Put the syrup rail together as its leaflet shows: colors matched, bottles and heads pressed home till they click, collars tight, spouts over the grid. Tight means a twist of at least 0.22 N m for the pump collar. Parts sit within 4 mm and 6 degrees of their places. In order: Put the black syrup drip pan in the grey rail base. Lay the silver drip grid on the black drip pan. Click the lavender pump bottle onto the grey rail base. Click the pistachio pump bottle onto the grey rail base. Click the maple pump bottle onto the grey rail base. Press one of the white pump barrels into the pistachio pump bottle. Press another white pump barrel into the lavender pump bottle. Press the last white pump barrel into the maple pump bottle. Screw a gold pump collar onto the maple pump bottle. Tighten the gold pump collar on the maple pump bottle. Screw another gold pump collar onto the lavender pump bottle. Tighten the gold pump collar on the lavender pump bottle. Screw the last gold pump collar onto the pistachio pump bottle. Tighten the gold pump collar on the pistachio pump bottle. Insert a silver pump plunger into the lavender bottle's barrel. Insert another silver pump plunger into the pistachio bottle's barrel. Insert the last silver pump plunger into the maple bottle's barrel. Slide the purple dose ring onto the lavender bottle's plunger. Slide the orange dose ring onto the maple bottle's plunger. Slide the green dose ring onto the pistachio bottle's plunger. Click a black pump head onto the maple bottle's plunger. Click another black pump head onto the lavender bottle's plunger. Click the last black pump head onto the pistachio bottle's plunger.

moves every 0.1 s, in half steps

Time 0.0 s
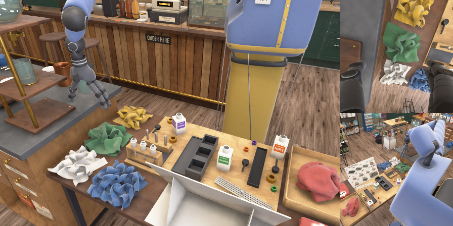C533 R405638479500600500596500472152t500408677i515590678m485590678e429488566

R502496502
R514488497
R531478492
R554462484
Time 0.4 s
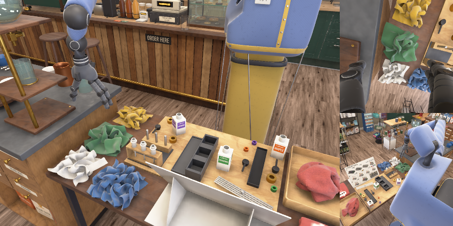C533 R409635477500600500596500472152t500408677i515590678m485590678e430487566

R573450476
R588438470
R593436467
R595436466
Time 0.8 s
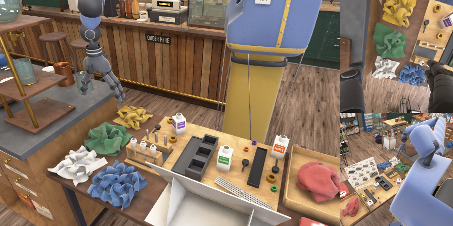C533 R427623471499600500596500472152t500408677i515590678m485590678e432480565

R596436468
R592438469500502498500
R586440470
R571450477
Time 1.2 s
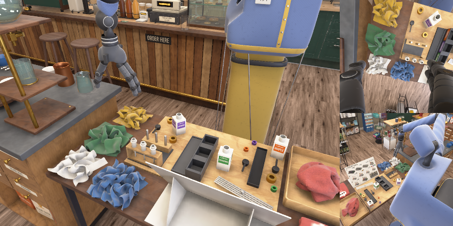C533 R445611464499600499596500471152t500408677i515590678m485590678e435471560

R554462482
R533478490
hold
hold
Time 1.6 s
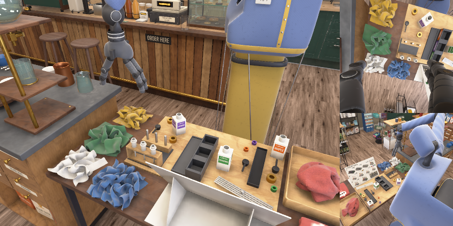C533 R450607462500600500596500471152t500408677i515590678m485590678e437468557

hold
hold
R504496501
R507494503
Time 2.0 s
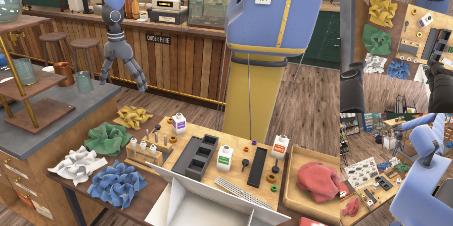C533 R450607462500600500596500471152t500408677i515590678m485590678e437468558

R507492503
hold
hold
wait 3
R502496502
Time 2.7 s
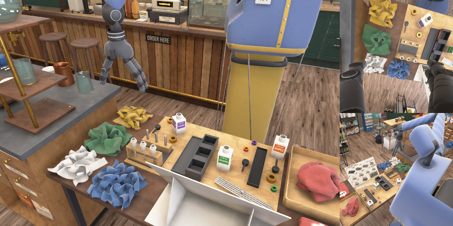C533 R451607463500600500596500471152t500408677i515590678m485590678e437467558

R501496504
R501496504500502500500
R499496506
R499494506500502500500
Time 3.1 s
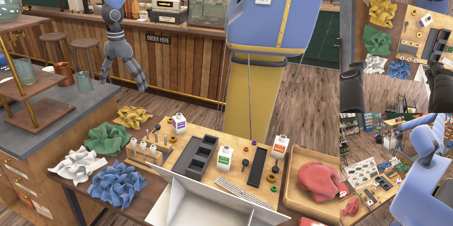C533 R450607463501600500596499471152t500408677i515590678m485590678e437468559

R497494507498502500500
R497494507498504500500
R496494509
R496494509500504498500
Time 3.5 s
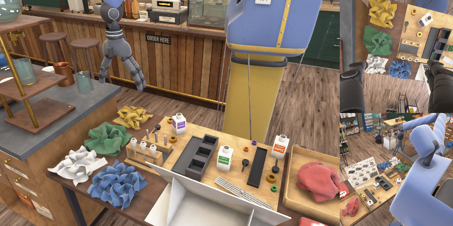C533 R449606464501600499595499469152t500408677i515590678m485590678e436469561

R496494509
R494494511498504498500e497506515
R494494511498504498500
R494494513498506498500
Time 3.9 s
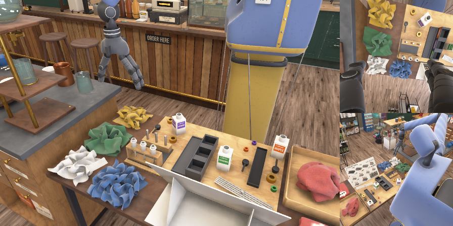C533 R447606466502600497594497466152t500408677i515590678m485590678e435469565

R494494513
R494494513500506498500e497508517
R494496513498506498500e497508519
R494496513498506498500e496510523
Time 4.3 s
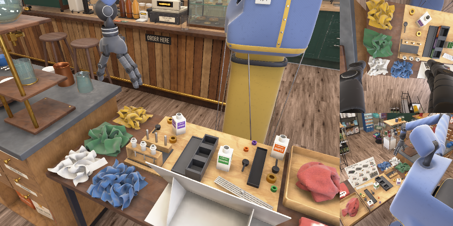C533 R445605469504600496592495462152t500408677i515590678m485590678e435471570

R493494516498506498500e495512525
R493494516497508496500e495514527
R495496515497508496500
R495498517497508496500
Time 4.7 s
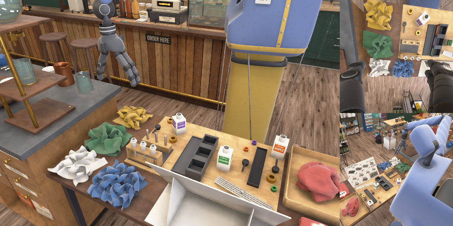C533 R443605472506600494590492457152t500408677i515590678m485590678e434473576

R495498517497506496500e496516525
R497498517497506496500
R499498514497508496500
R499500514497508494500
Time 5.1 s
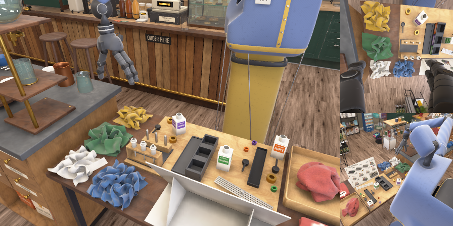C533 R442605475509599491587488452152t500408677i515590678m485590678e433477583

R499502514497508494500e495522525
R499502514497508494500e496518525
R502500512497508494500
R504504513497506494500
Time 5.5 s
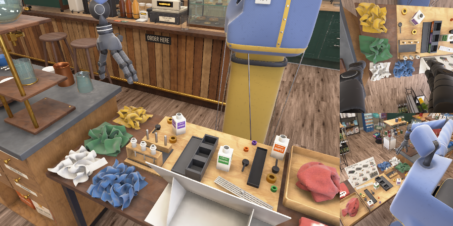C533 R441606477513599488584483448152t500408677i515590678m485590678e432481589

R504506513497506492500
R506506511497508492500e496528523
R508506509497508492500e497526519
R509506506497506492500e496532521
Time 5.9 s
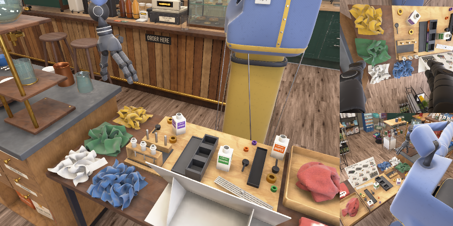C533 R442608479517597485580477444152t500408677i515590678m485590678e431486595

R511508506497506492500
R513508506496506491500
R515510503496506491500
R517510503496506491500e495544519
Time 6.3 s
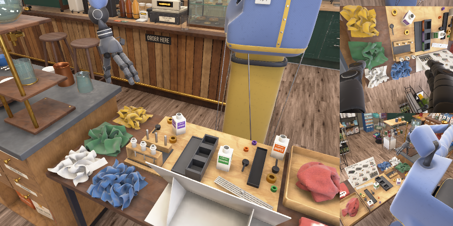C533 R444611480523596482575471441152t500408677i515590678m485590678e431494599

R520510500496506491500e495548517
R524510496496506491500e495550515
R523510494496504491500e494550513
R527512493496504489500e495552515
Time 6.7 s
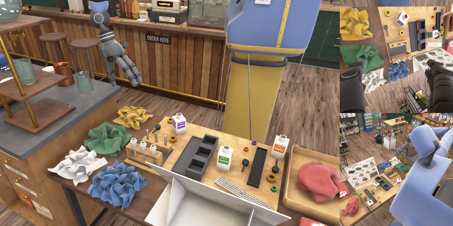C533 R449613479529593478571464440152t500408677i515590678m485590678e430503603

R528512489494504489500e498550509
R530512486496502489500e495548505
R532510486496502489500e498550498
R536508483496502489500e496548501
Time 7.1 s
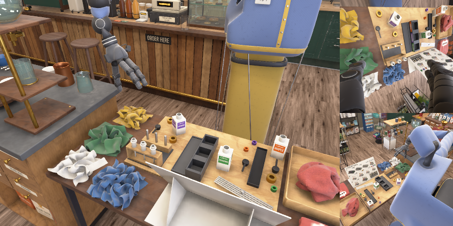C533 R455616476536590475566456439152t500408677i515590678m485590678e429513604

R539508479496502489500e497550494
R541508478496502489500e495550493
R543510478496500489500
R548504471494500489500
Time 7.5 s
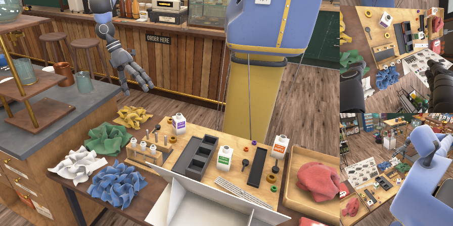C533 R463618470543586472562449440152t500408677i515590678m485590678e428523603

R548506471496498489500e497548482
R548504471496498489500
R552502464496498489500
R554502464498498488500e499548472
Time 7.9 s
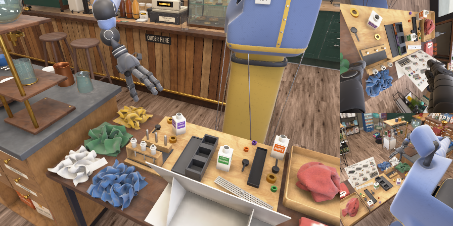C533 R473620464550581470558443442152t500408677i515590678m485590678e428533599

R553498466498498488500e499538472
R554496464496496489500e498534466
R557496465498496490500e499538464
R560494462498496490500e499536460
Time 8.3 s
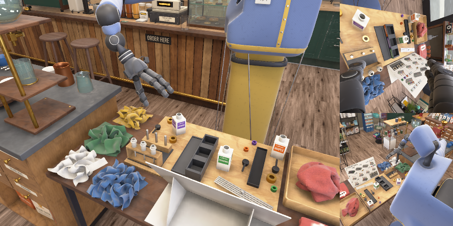C533 R484619456557577471555438444152t500408677i515590678m485590678e428542591

R560492462498496490500e500536457
R562492460499494492500e502536453
R562488460499494492500e501528451
R564488460499494492500e501524449
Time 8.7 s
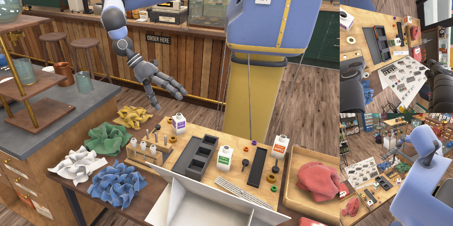C533 R497618447563573472553434447152t500408677i515590678m485590678e428549581

R564484462499494492500e502522447
R566482463499492494500e504522442
R565480464501492494500e503516440
R565478464501492494500e505514436
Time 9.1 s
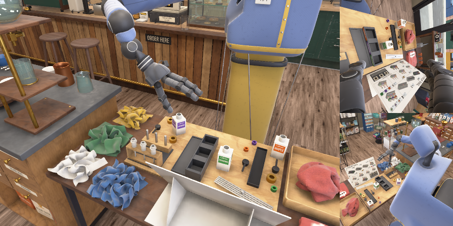C533 R510615439568569476553431450152t500408677i515590678m485590678e428553568

R566476463499492496500e505508438
R567476465500492498500e506506436
R565476468500490498500e506502436
R566474470502490498500e508498433
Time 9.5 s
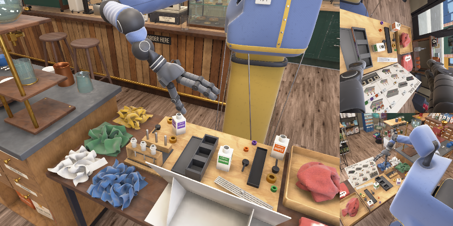C533 R523610432571568481554430453152t500408677i515590678m485590678e430555554

R564474472502490500500e508492435
R564472474500490500500e509488437
R565472476500490500500e510486435
R561472477500490502500e511484439
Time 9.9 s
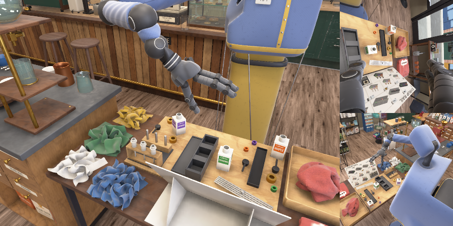C533 R536605426572568487558431457152t500408677i515590678m485590678e432553540

R559470477501490504500e513478437
R557470479503490504500e513474439
R558470481503490504500e515472436
R556472484501492506500e515468438
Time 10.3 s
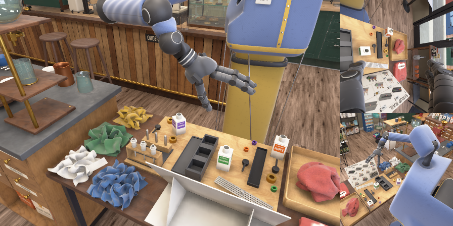C533 R548600422571570493562433460152t500408677i515590678m485590678e435547526

R554472486501492506500e516466442
R553472488501490506500e518464442
R549474489501490508500e518460446
R547474489499492508500e518456446
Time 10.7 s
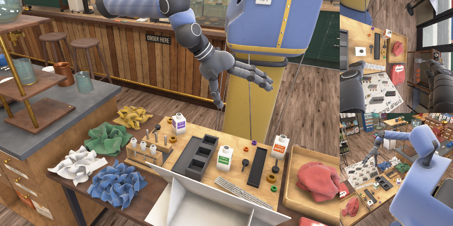C533 R558595419567574498568437463152t500408677i515590678m485590678e439539513

R543474490499492508500e519458450
R541474492502492510500e522452453
R539474493502494510500e522450453
R537476493500494510500e520452454
